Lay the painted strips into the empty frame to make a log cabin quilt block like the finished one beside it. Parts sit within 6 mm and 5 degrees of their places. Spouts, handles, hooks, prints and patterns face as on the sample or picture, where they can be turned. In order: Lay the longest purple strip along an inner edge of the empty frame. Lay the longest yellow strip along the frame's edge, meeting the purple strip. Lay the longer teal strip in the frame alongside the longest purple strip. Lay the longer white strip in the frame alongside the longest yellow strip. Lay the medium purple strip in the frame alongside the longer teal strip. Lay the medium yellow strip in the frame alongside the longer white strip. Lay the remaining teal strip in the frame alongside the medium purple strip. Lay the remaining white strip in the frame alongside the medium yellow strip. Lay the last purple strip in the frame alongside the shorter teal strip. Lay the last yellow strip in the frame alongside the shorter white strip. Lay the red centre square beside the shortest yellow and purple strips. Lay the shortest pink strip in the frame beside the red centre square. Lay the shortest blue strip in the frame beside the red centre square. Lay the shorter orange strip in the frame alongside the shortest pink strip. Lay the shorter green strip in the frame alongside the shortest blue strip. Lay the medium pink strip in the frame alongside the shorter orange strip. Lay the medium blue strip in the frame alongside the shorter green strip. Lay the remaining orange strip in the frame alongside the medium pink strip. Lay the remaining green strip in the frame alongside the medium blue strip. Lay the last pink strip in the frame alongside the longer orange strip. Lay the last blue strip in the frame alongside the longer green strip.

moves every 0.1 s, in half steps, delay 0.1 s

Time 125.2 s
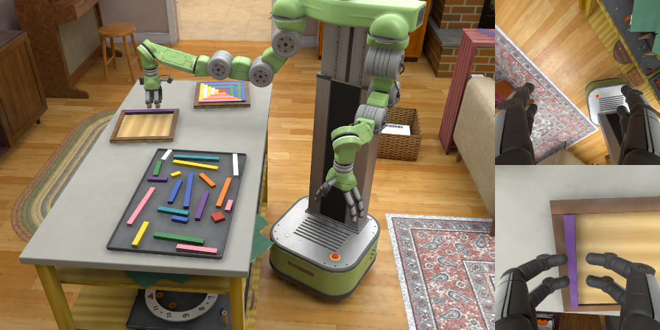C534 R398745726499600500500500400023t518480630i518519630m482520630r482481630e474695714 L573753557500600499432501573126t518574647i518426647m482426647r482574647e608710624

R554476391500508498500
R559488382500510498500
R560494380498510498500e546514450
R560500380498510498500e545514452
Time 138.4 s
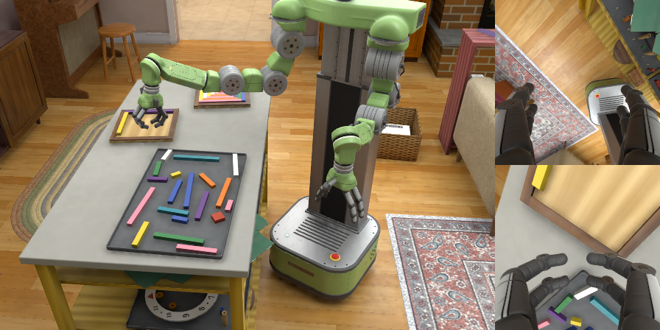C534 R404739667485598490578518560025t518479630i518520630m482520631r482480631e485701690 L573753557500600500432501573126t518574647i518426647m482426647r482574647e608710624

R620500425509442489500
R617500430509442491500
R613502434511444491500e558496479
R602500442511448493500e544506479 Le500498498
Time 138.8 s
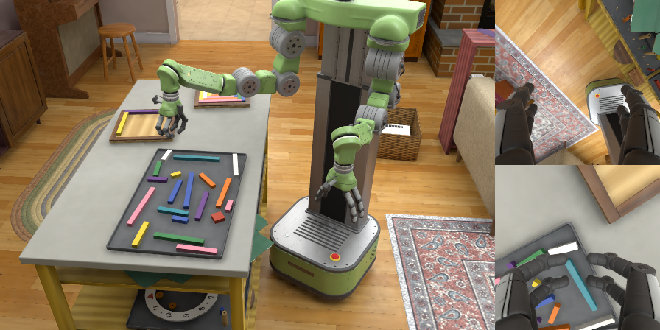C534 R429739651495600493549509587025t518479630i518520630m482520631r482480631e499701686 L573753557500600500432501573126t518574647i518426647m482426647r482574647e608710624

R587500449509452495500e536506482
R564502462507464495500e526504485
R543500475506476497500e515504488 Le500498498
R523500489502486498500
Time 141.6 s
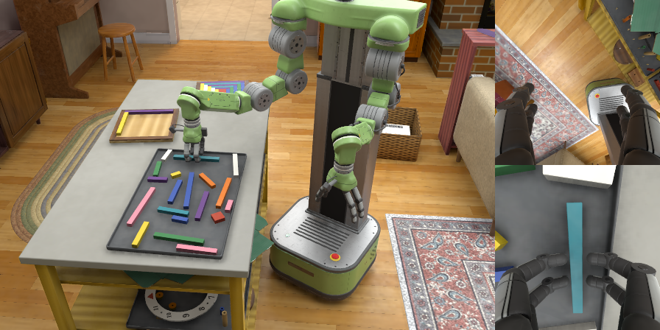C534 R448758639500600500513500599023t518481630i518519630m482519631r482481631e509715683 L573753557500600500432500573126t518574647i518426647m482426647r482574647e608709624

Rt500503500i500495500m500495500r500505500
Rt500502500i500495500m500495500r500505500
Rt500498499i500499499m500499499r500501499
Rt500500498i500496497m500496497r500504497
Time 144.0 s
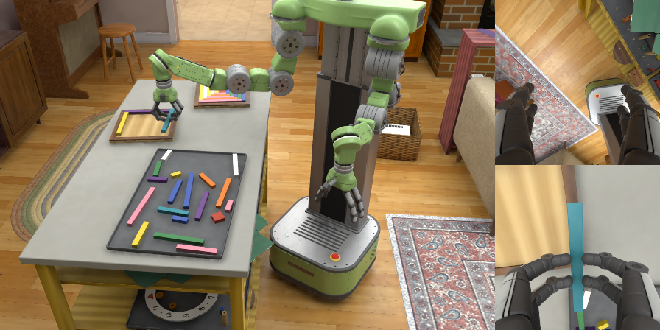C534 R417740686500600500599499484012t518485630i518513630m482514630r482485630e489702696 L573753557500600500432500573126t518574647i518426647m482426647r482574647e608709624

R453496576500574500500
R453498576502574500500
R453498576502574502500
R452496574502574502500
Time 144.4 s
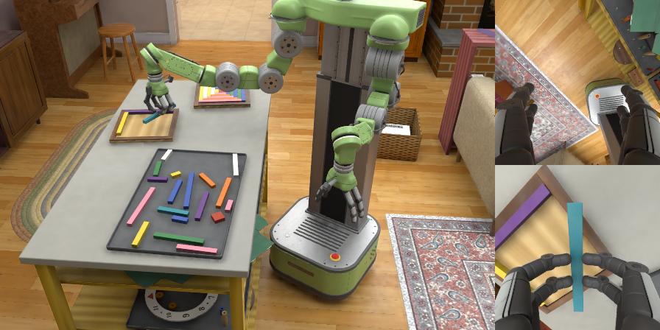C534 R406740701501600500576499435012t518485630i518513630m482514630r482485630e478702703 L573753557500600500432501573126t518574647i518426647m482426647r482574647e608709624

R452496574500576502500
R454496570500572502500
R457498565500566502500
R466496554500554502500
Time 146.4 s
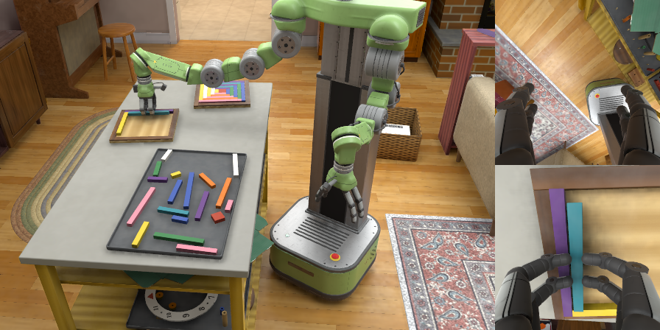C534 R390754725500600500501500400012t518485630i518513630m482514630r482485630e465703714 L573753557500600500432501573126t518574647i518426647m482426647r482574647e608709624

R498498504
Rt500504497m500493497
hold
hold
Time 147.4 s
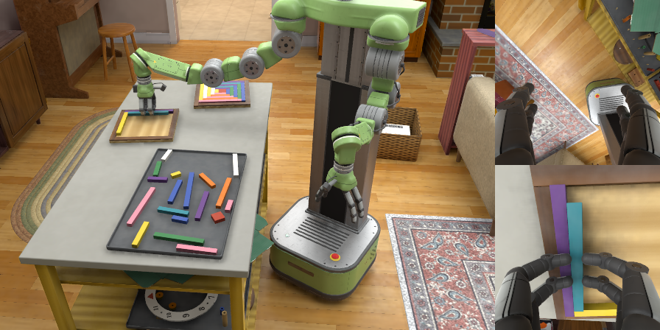C534 R389754726500600500501500400012t518485630i518513630m482514630r482485631e465703715 L573753557500600500432501573126t518574647i518426647m482426647r482574647e608709624

R504484500t500497500i500503500m500503500r500497500
R504472500500498500500t500496500i500506500m500506500r500495500
R507460493500496500500
R514452480500490500500t500498501i500504501
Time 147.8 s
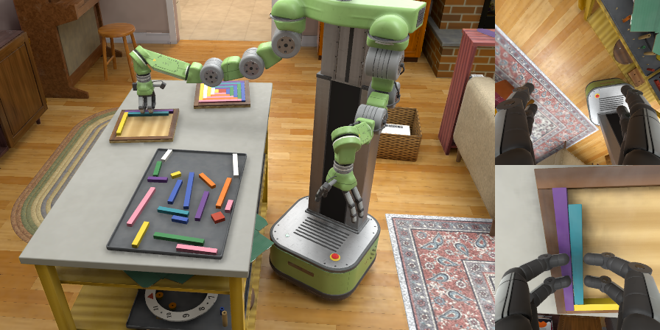C534 R389751725500600500502500400020t518481630i518517630m482518630r482482630e465702715 L573753557500600500432501573126t518574647i518426647m482426647r482574647e608709624

R528452460500482500500
R539456439500472498500
R553466417500462498500
R561476404500454500500
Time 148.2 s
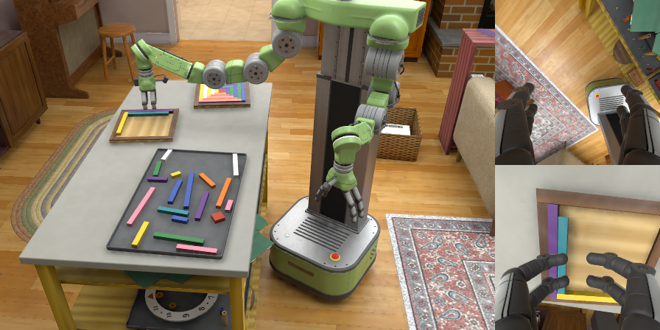C534 R395742716499600500517500401024t518480631i518520631m482520630r482480630e467703711 L573753557500600499432501573126t518574647i518426647m482426647r482574647e608709624

R568488397500450498500
R572496397500450498500
R575500399500450498500
R577500400500448498500
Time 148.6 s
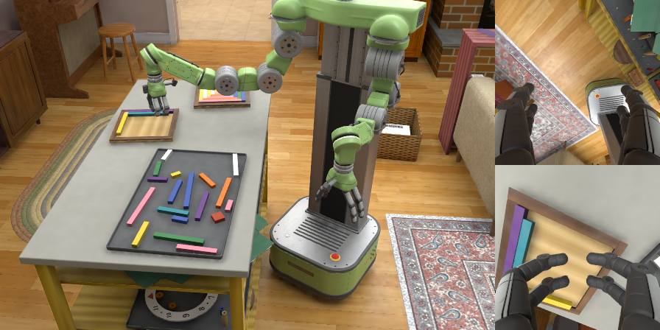C534 R408740695499600500549501413024t518480631i518520631m482520630r482480630e479705701 L573753557500600500432501573126t518574647i518426647m482426647r482574647e608709624

R579500402500448498500
R579500404500450498500
R581500406500450498500
R582500408500450498500
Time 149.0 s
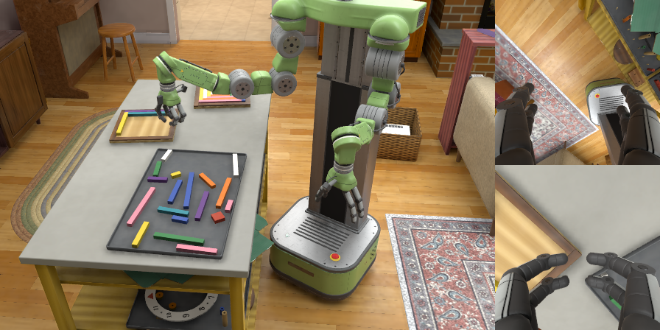C534 R424739675499600500577501436024t518480631i518520631m482520630r482480630e493706693 L573753557500600500432501573126t518574647i518426647m482426647r482574647e608709624

R578500414500454496500
R572500425500458496500
R556500445500468498500
R538500463500478500500
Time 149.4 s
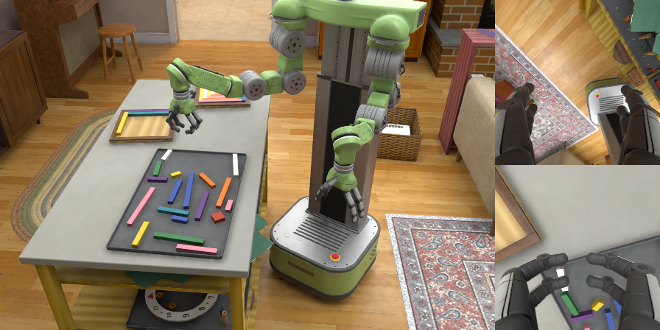C534 R439740658500600500593501463024t518480631i518520631m482520630r482480630e504705688 L573753557500600500432501573126t518574647i518426647m482426647r482574647e608709624

R520500482
R507500495498496498500
Re502486502 Le500502498
hold
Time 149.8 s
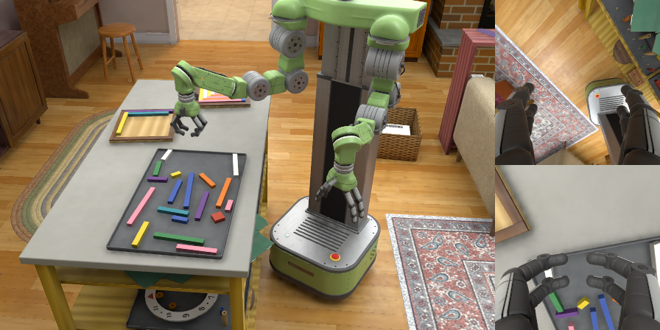C534 R443740654500600500595500470024t518480631i518520631m482520630r482480630e507705687 L573753557500600500432501573126t518574647i518426647m482426647r482574647e608709624

hold
hold
B499500501
B493502509
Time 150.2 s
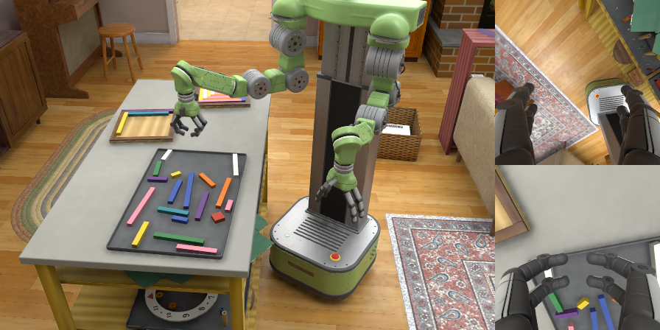C534 R442740654500600500595500470024t518480631i518520631m482520630r482480630e507703687 L573753557500600500432501573126t518574647i518426647m482426647r482574647e608710624

B483506525
B470510543
B459512557
B452514566
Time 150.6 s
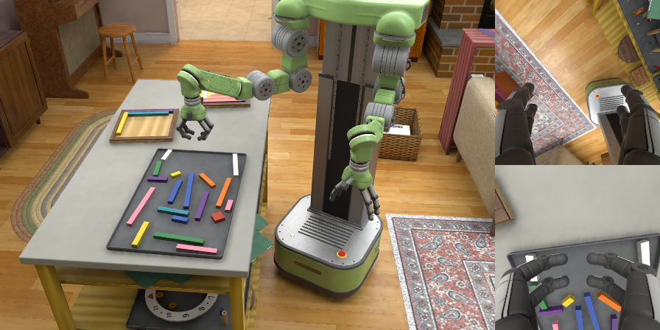C534 R452740647501600500598499478024t518480631i518520631m482520630r482480630e513703686 L591753561501600500426501567126t518574647i518426647m482426647r482574647e617710629

B450515569
B453514566
B459512558
B469509546
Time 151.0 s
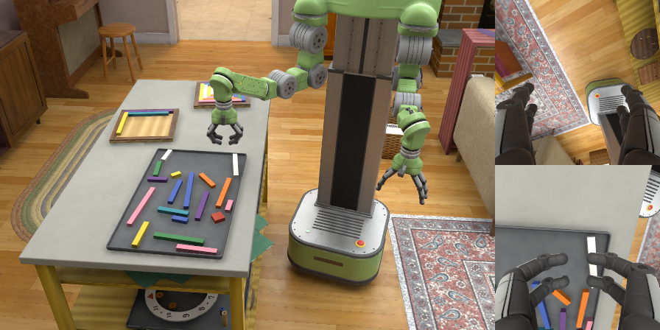C534 R481739635500600500600500497024t518480631i518520631m482520630r482480630e531703685 L633753578500600499414500551126t518574647i518426647m482426647r482574647e645710649

B481506529
R496502498
hold
hold
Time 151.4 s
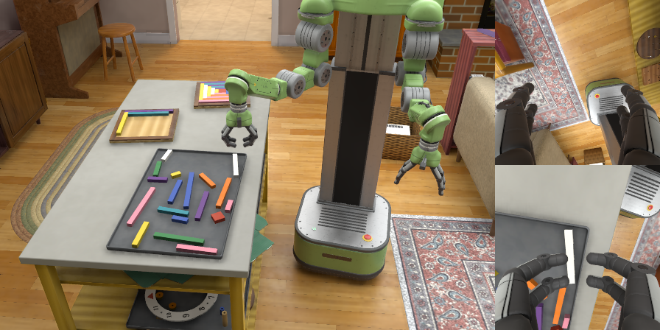C534 R491739632500600500600500505024t518480631i518520631m482520630r482480630e540703685 L647752586500600499411500545126t518574647i518426647m482426647r482574647e656710660

hold
hold
hold
hold
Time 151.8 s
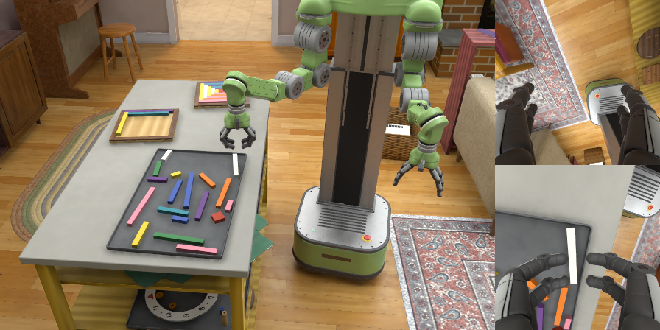C534 R490740631500600500600500504024t518480631i518520631m482520630r482480630e540703685 L646753585500600500411501545126t518574647i518426647m482426647r482574647e656710659

hold
hold
R493522505500500504500
R487544510499500506500
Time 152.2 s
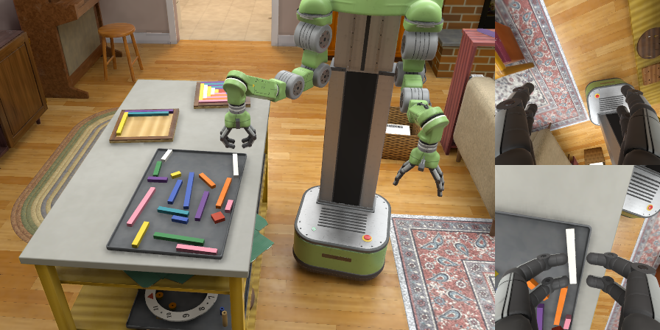C534 R490740631500600500600500504024t518480631i518520631m482520630r482480630e540703685 L646753585500600500411500545126t518574647i518426647m482426647r482574647e656710659

R487558512499500508500e507544511
R489558509499500508500
R491552505
R494542503498500504500
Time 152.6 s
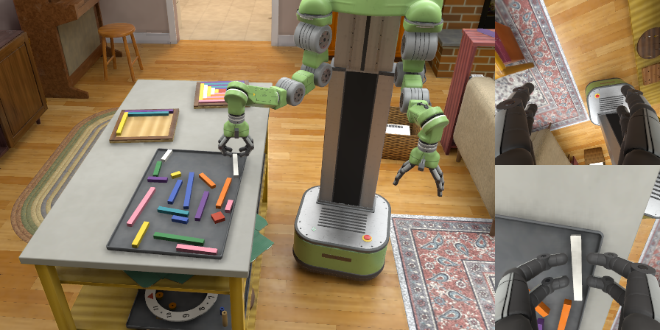C534 R487752633495600500600505505024t518480631i518520631m482520630r482480630e541712686 L646753585500600500411501545126t518574647i518426647m482426647r482574647e656710659

R498528502
R500520502500500502500
hold
hold
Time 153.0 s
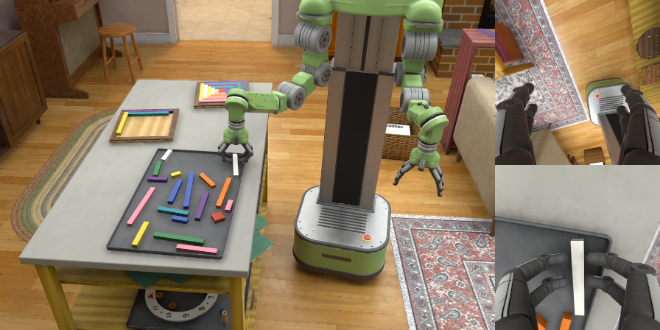C534 R486758633493600499600507505024t518480631i518520631m482520630r482480630e542716687 L646753585500600500411501545126t518574647i518426647m482426647r482574647e656710659

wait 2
Rt500507500i500495500m500495500r500505500
hold
Ri500495500r500505500
Rt500503500i500495500m500495500r500505500
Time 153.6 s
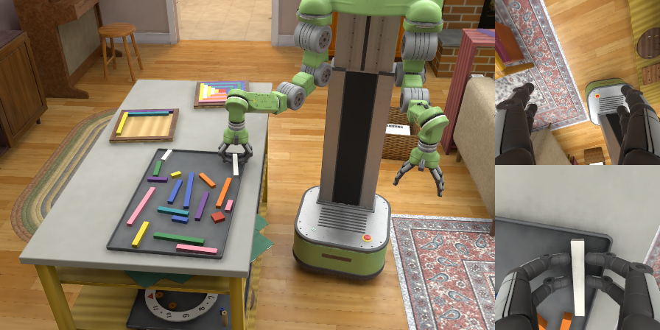C534 R486758633493600499600507504016t518485631i518517631m482517630r482483631e542717687 L646753585500600500411501545126t518574647i518426647m482426647r482574647e656710659

Rt500498500i500499500m500500501r500505500
Rm500501500r500505500
Rt500500499i500497499m500498499r500502499
Rt500503498i500493497m500494497r500505497
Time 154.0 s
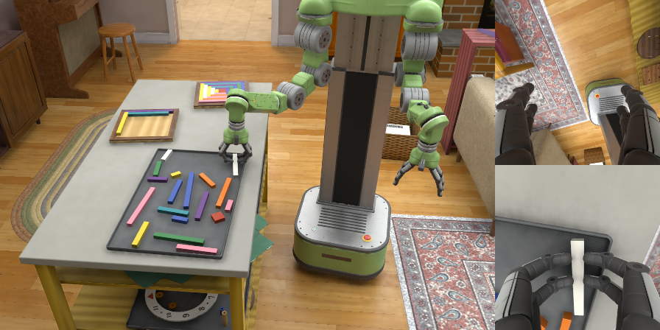C534 R486758633493600499600507504015t518485631i518516631m482516631r482487631e542717687 L646753585500600500411500545126t518574647i518426647m482426647r482574647e656710659

Rm500493497
hold
Rt500503498i500494497r500506497
Rt500504498m500493497r500507496
R500492502i500493496r500508496
R500478502t500505497i500492495m500492496r500508495
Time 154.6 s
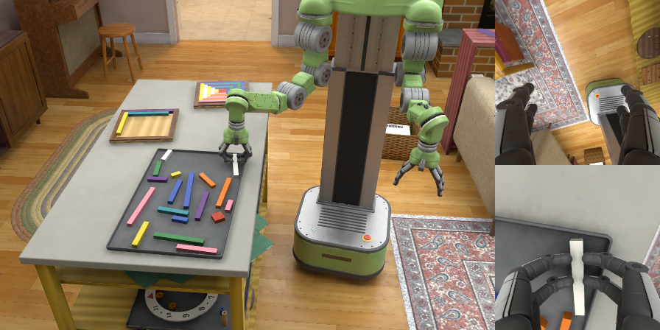C534 R486758633493600499600507505012t518486630i518514631m482515630r482486631e542717687 L646753585500600500411500545126t518574647i518426647m482426647r482574647e656710659

R496458504
R489444507500498500500
R471440513500496500500
R450442522500494498500
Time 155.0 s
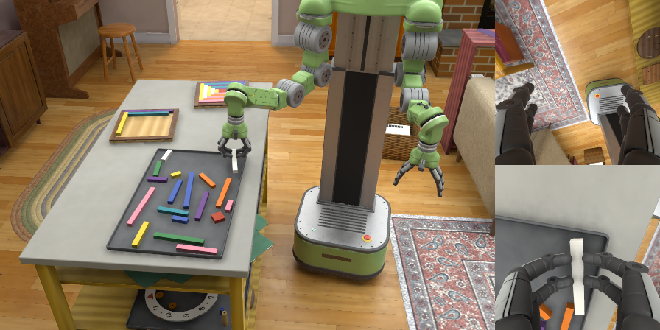C534 R485751634493600499600507505012t518486630i518514631m482515630r482486631e541712687 L646753585500600500411501545126t518574647i518426647m482426647r482574647e656710659

R429452533500492498500
R411464545500490498500
R399478552500488498500
R398490554500488498500
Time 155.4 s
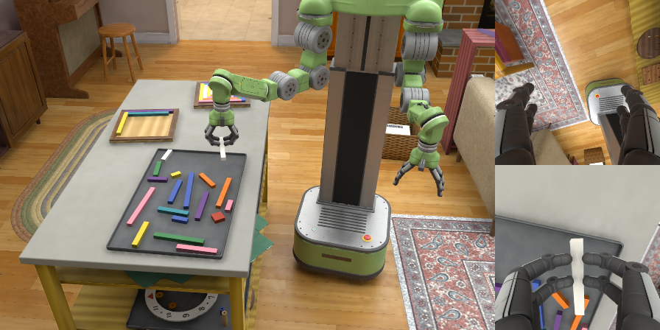C534 R471741640495600499599505510012t518486630i518514631m482515630r482486631e532704685 L646753585500600500411500545126t518574647i518426647m482426647r482574647e656710659

R400496556500488500500
R400498558500488500500
R402498560500488500500
R403498562500488500500
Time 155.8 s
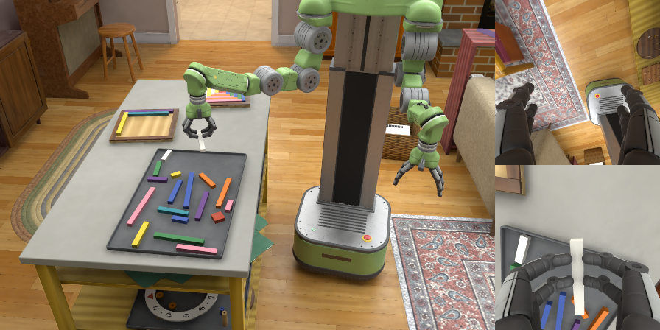C534 R450740651497600499598503519012t518486630i518514631m482515630r482486631e517698686 L646753585500600500411500545126t518574647i518426647m482426647r482574647e656710659

R403498564500488500500
R403498564500488500500
R409500563500488500500
R418500560500488502500
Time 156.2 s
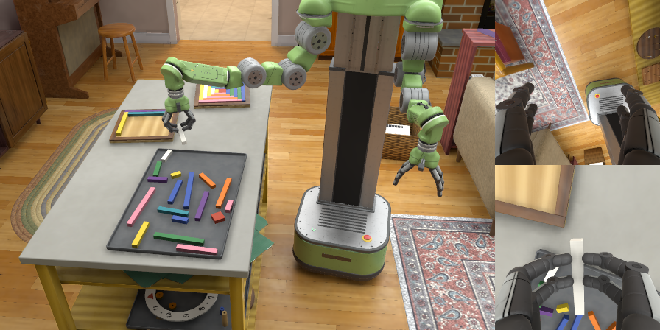C534 R429740664500600499596500528012t518486630i518514630m482515630r482486631e501691690 L646753585500600500411500545126t518574647i518426647m482426647r482574647e656710659

R435498550500490502500
R452496538500494502500
R473498523
R489498509500498502500
